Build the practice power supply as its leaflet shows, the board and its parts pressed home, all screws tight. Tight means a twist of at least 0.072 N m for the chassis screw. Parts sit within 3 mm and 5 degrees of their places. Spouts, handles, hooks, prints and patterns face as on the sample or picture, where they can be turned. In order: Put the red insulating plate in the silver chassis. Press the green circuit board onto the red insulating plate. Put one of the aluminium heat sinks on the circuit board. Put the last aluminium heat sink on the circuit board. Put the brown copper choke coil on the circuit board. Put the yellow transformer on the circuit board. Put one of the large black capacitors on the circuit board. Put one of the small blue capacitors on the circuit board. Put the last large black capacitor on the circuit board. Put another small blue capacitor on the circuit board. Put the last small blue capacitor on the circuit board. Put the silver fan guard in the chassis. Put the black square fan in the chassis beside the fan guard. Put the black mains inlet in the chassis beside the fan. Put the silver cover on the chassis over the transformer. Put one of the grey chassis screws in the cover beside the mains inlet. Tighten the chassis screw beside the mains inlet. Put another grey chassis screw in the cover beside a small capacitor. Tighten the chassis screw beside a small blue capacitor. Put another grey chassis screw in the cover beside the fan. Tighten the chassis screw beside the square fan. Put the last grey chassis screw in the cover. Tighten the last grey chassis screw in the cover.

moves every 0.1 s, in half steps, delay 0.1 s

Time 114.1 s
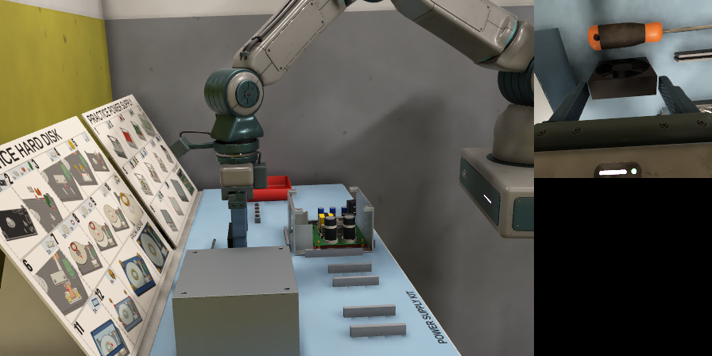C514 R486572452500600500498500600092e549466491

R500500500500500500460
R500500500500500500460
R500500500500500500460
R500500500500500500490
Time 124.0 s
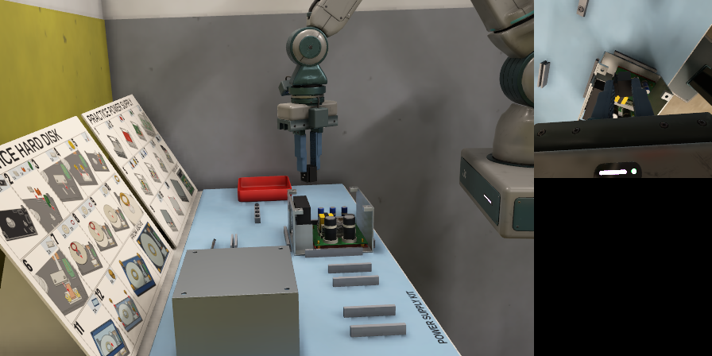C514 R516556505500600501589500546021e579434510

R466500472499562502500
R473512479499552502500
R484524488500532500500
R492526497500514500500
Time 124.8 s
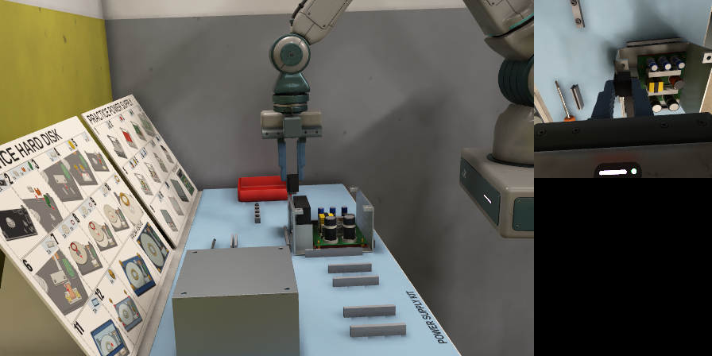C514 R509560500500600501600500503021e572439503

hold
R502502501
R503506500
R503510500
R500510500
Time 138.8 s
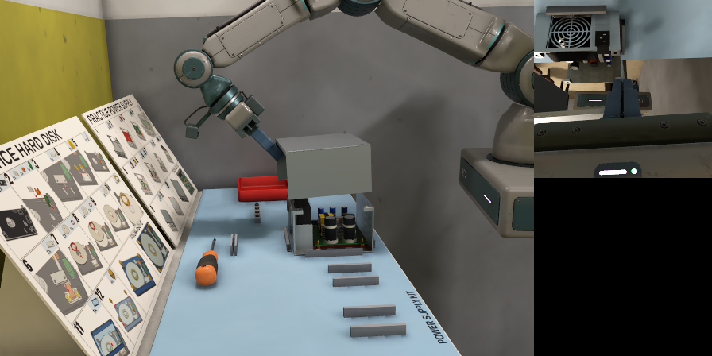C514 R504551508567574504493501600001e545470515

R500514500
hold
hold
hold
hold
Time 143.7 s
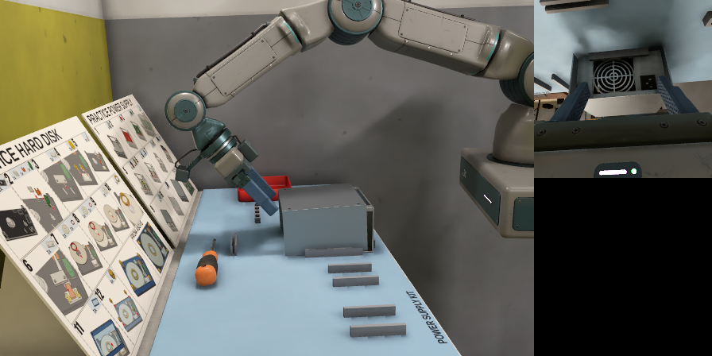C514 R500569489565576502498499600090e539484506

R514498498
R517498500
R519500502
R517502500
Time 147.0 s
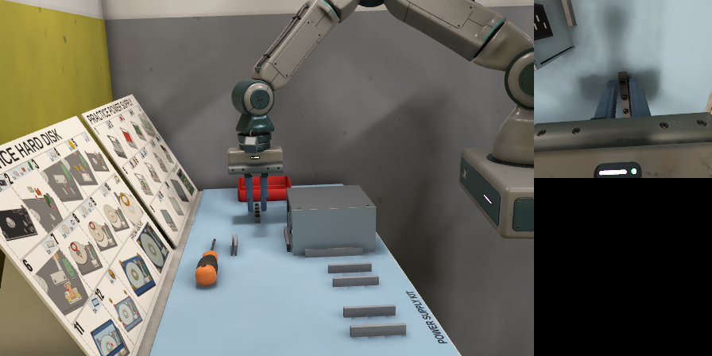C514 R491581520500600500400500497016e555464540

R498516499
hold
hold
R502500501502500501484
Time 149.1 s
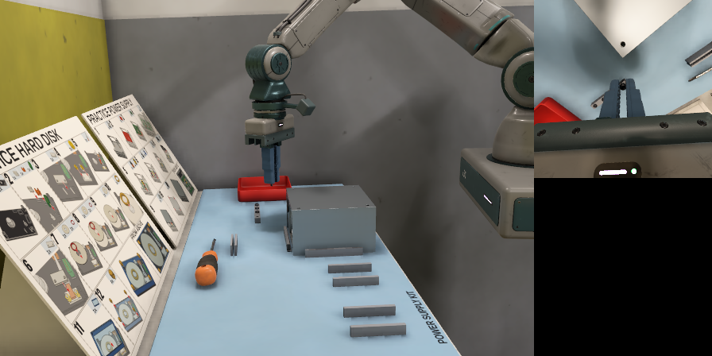C514 R500563512499600500453500412008e565456547

R541486469500412500500e512500521
R527504478500426500500
R513520490498450499500
R506524495498472499500
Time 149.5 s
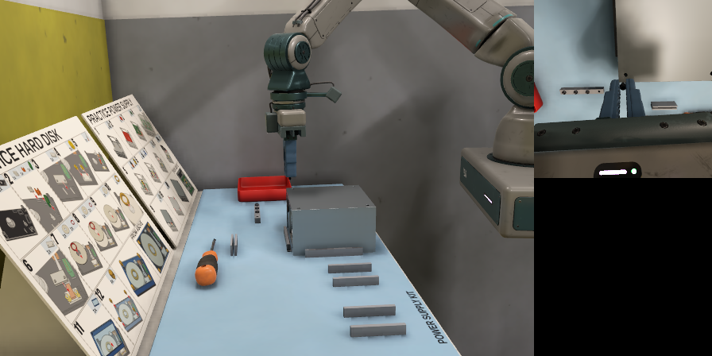C514 R508559506499600500515501401008e568455552

R501514498500488500500
R500506500
hold
hold
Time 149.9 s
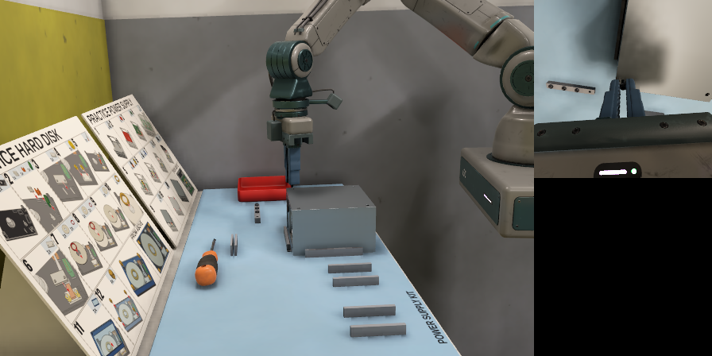C514 R509563505499600500528500404008e567457553

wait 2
R500502500
R500506500
R502508501
R502510501
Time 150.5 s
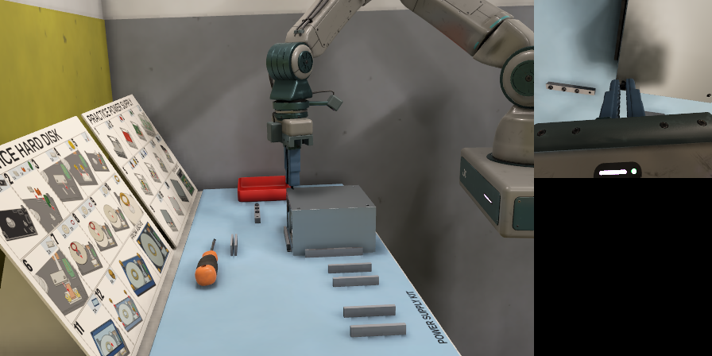C514 R509563505499600500527500404008e567458553

R500508500
hold
R500500500
hold
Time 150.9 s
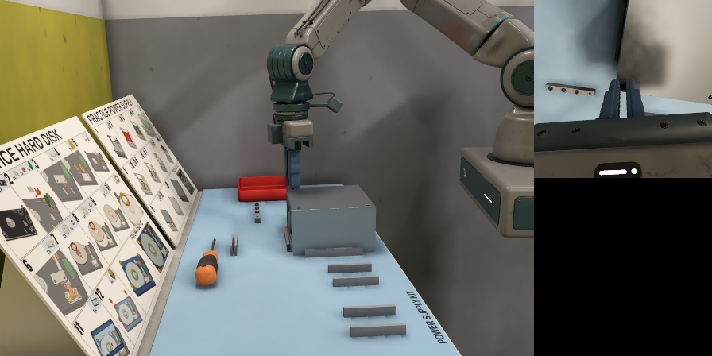C514 R509564505499600500527500404008e566458553

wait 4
R500502500
R500506500
R500508500
hold
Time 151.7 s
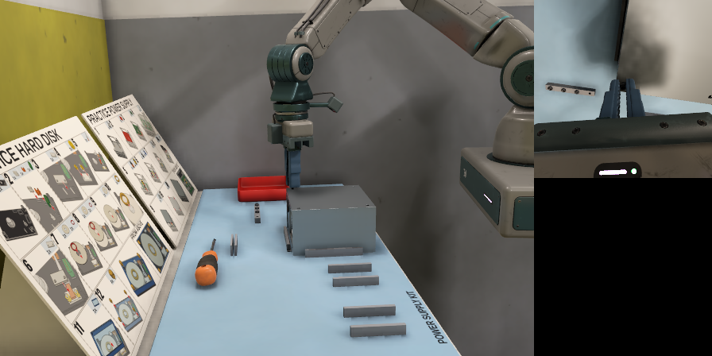C514 R509564505499600500528500404008e566458553

hold
R500506500
R500504500
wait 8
R500506500
hold
hold
hold
R500508500
hold
hold
R500506500
R500500500
hold
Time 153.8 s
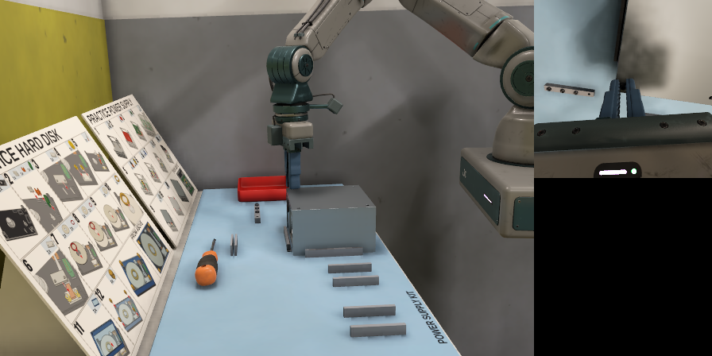C514 R509565505499600500528500404008e566458553

hold
hold
R499498502
hold
R500500500
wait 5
R500500500500546500500
R500500500500594500500
R500500500502618501500
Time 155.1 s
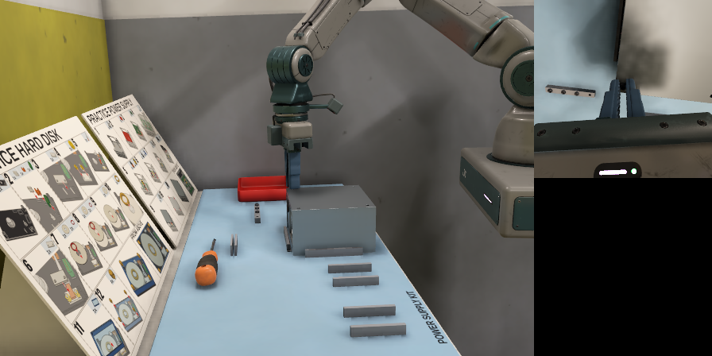C514 R509565505499600500517500401008e566457552

R499500502502620501500
R499500502500618500500
R499500502500618500500e502478461
R499500502500618500500
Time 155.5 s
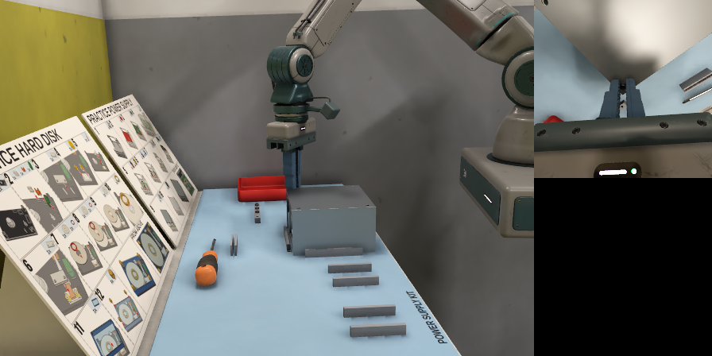C514 R509565505499600500437499422008e567451542

R499500502500618500500
R499500502501618498500
R500500503501618498500
R500500503500618500500
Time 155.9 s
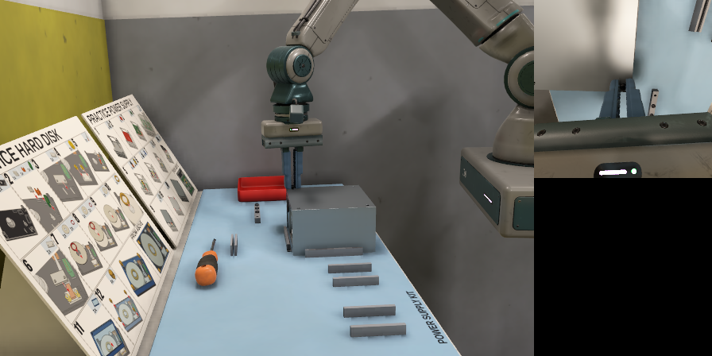C514 R509565505499600500400499496008e567446533

R500500503500618500500
R500500503501618498500
R502500501501618498500
R502500501501618498500
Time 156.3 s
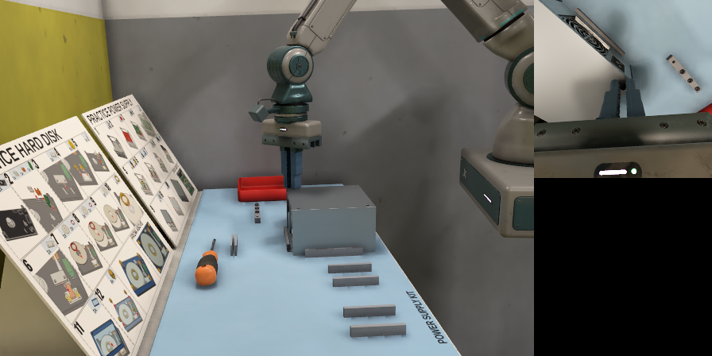C514 R509565505499600500431500572008e568443524

R502500501500618500500
R502500501500616500500
R502500501500616500500
R502500501500618500500e501498466
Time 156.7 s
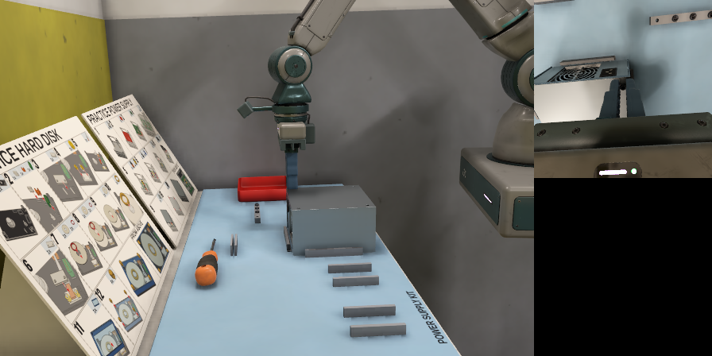C514 R509565505499600500508500600008e569441515

R502500501500618500500
R502500501500618500500
R502500501500618500500
R500500500500618500500
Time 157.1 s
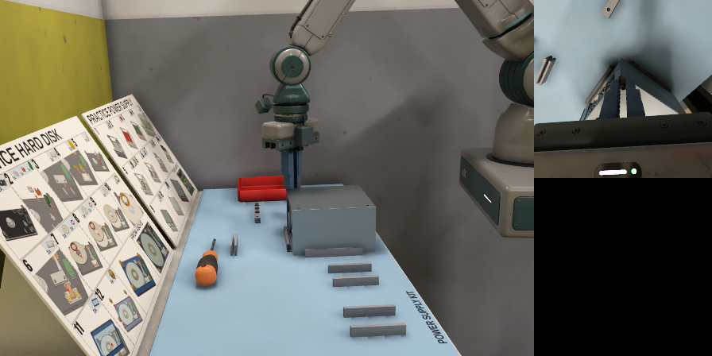C514 R509565505500600501580500560008e569441507

R500500500500618500500
R500500500500618500500
R500500500500616500500
R500500500500616500500
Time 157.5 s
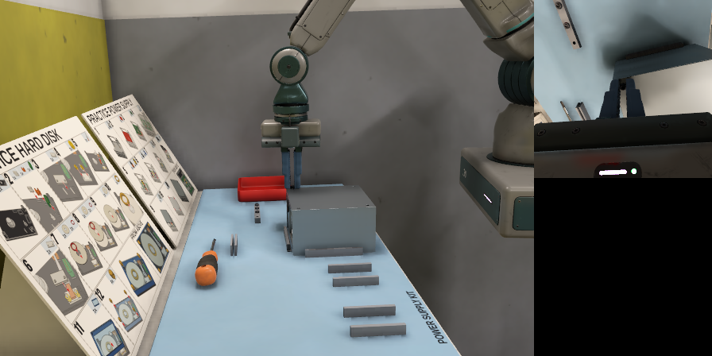C514 R510565505500600501598500479008e569441499

R500500500500618500500
R500500500502618501500
R500500500502618501500e502508464
R500500500500618500500
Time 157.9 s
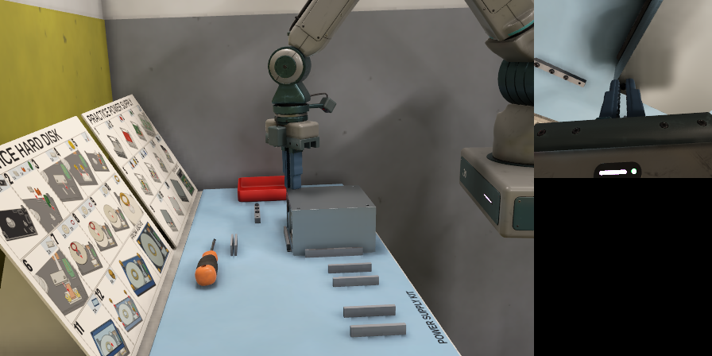C514 R510565505500600501558500418008e569443490

R499500502500610500500e501520438
R499498502502570501500
R499498502502528501510
R500498503500504500507
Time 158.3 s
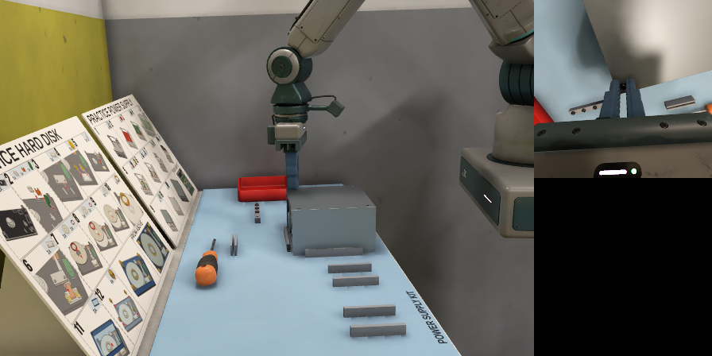C514 R510565505500600501479501402008e570446480

R500498503500500500500
hold
R500502500500492500500e500504490
R502502501500450500500e499504494
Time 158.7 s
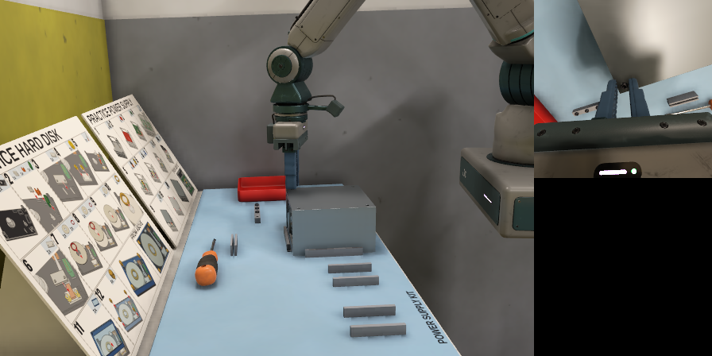C514 R510565505500600501477501403015e570446480

R500500500500406500500
R500500500500384500500
R499500502500380500500
R500500500500380500500
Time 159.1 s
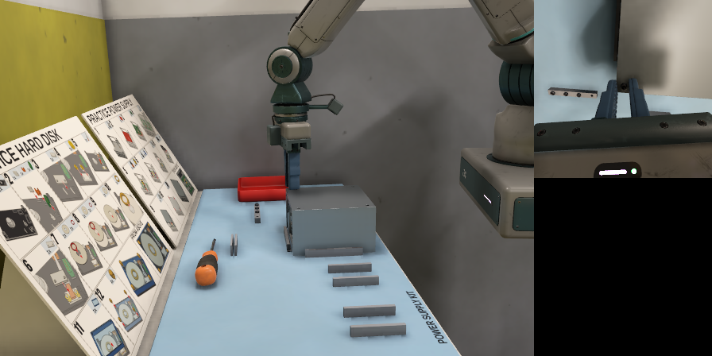C514 R510565505500600501531501405015e570445483

R500498500500380500500
R500498500500378500500
R500500500500378500500
R500500500500380500500
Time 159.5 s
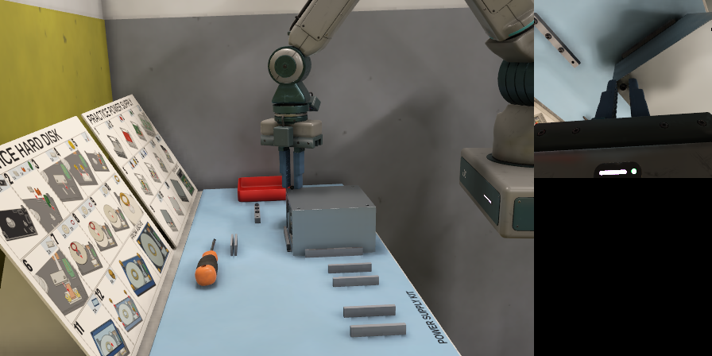C514 R510565505500600501593500463015e569442492

R500500500500380500500
R500500500500380500500
R500500500500380500500
R500500500500380500500
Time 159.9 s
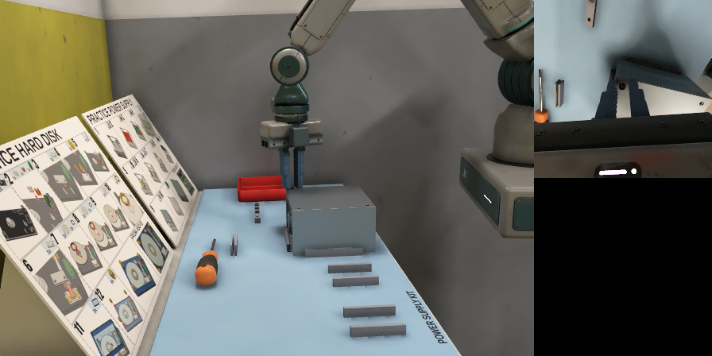C514 R509565505500600501588500547015e569441500

R500500500501380498500
R500500500501380498500
R500500500500380500500
R502500501500380500500
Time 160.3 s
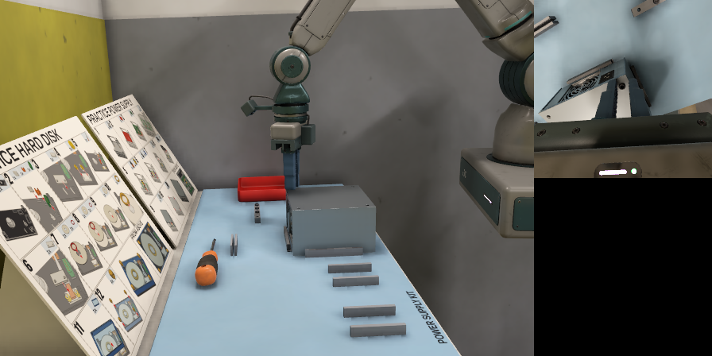C514 R509565505500600501522499598015e569441508

R502500501500380500500
R500500500500380500500
R500500500500380500500
R500500500500380500500
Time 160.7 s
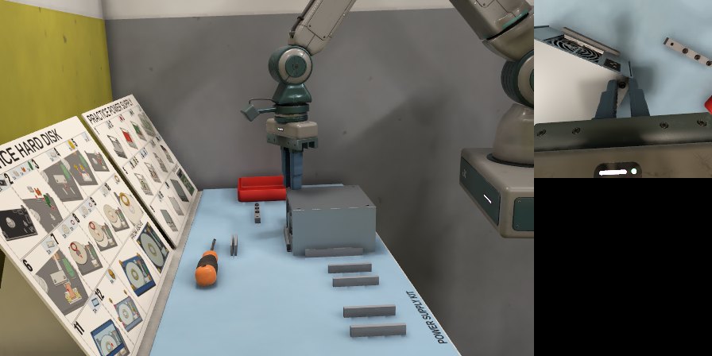C514 R509565505499600500440499580015e569442517

R500500500500378500500
R500500500500378500500
R500500500500380500500
R500500500500380500500
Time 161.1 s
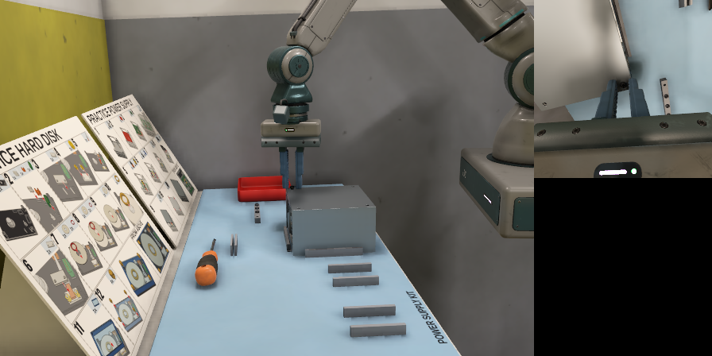C514 R509565505499600500400499505015e568444526

R500500500500380500500
R500500500500380500500
R502500501500380500500
R502500501500380500500
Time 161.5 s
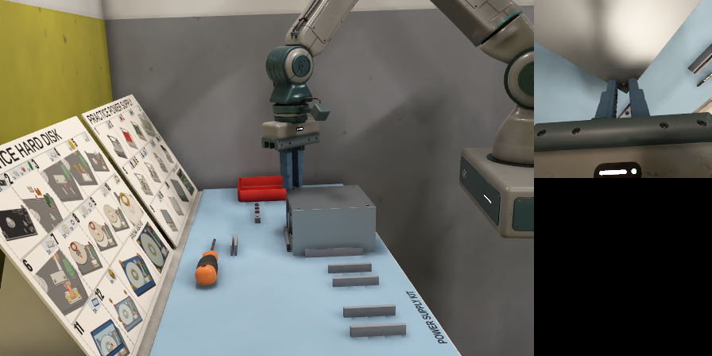C514 R509565505500600500432500427015e567447535

R500500500500388500500e495530554
R500500500500428500500
R500500500500472500500
hold
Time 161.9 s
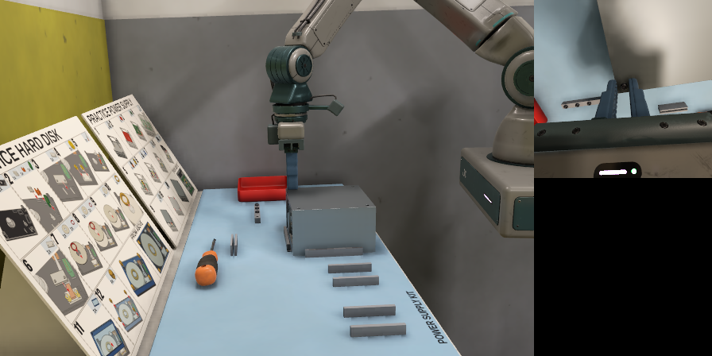C514 R509565505499600500498500400015e567452545

R501500498500500500500
R500500500500500500485
R497500500
hold
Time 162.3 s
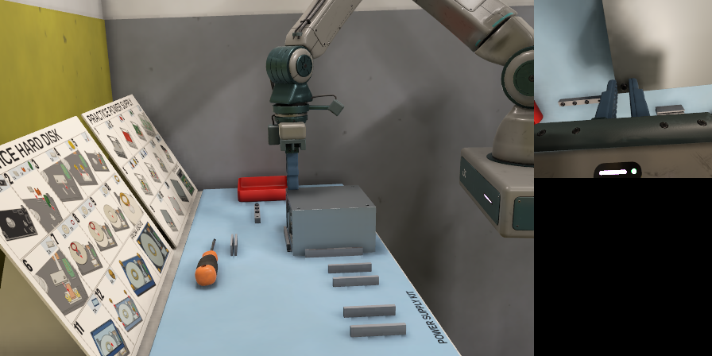C514 R509565505499600500501500400008e567452545

hold
hold
hold
R497502500499550502500
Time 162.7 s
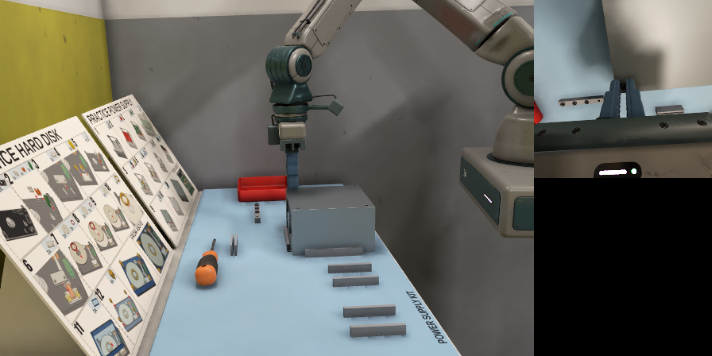C514 R509565505500600500501500400007e566453545

R497502500499598502500
R499502502500620500500e503476460
R499502502500622500500
R499502502502622501500
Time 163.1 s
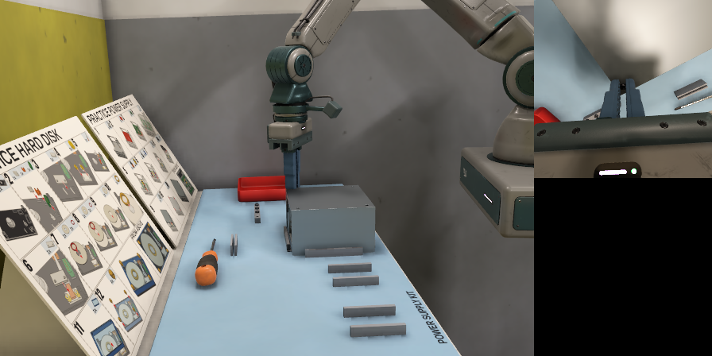C514 R509565505500600500449499414007e567449539

R499502502503622500500
R499502502501622498500
R500502503500622500500
R500502503500622500500
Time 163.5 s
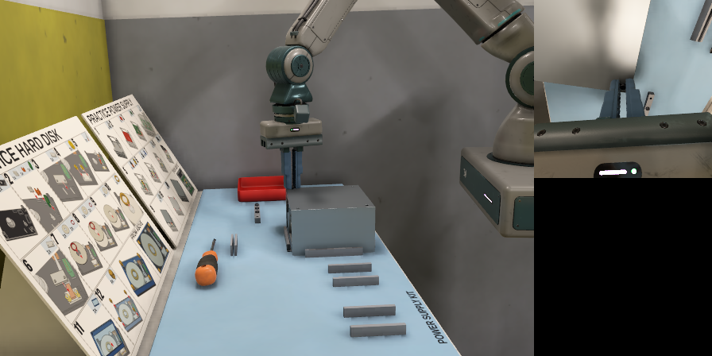C514 R509565504500600500401500484007e567445530

R500502503500622500500
R500502503501620498500
R500502503501620498500
R502502504501622498500
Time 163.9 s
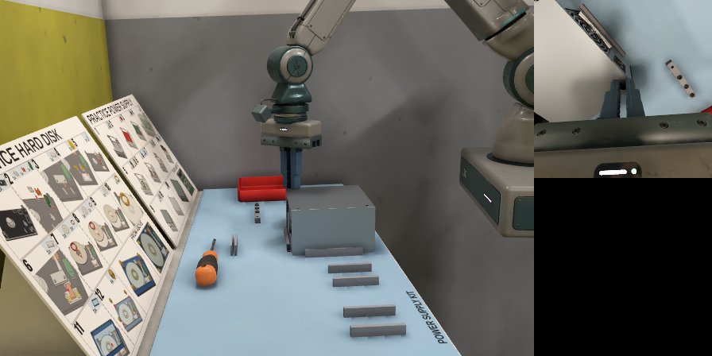C514 R509565505499600500424499565007e568442520

R503502502500622500500
R503502502500620500500
R502502501500620500500
R502502501501620498500
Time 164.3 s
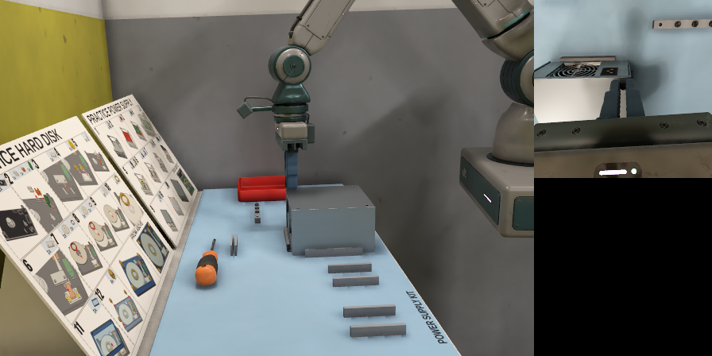C514 R509565505499600500490500600007e569441512

R502502501500620497500
R503502500498620499500e501502468
R503502500500620500500
R503502500500622500500
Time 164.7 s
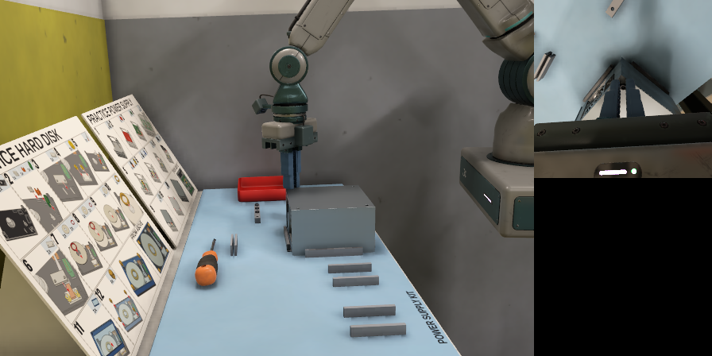C514 R509565505500600500577500564007e569441504

R501502498500622500500
R500502500500620500500
R500502500500620500500
R500502500500620500500
